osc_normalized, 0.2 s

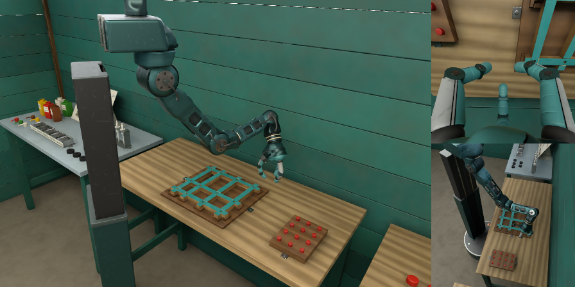R 552 12 136, 1 0 -100, 2 100 0, 47, tips 0 -32 152, 28 16 152, -27 16 152. Base. Camera -144 -968 836, 36 83 -43, 92 -39 2

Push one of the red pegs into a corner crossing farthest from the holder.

[0.000, 0.000, 0.000, 0.000, 0.000, 0.000, 0.37, 0.000, 0.000, 0.000, 0.000, 0.000, 0.000, 0.000, 0.000, 0.000, 0.000, 0.000, 0.000]
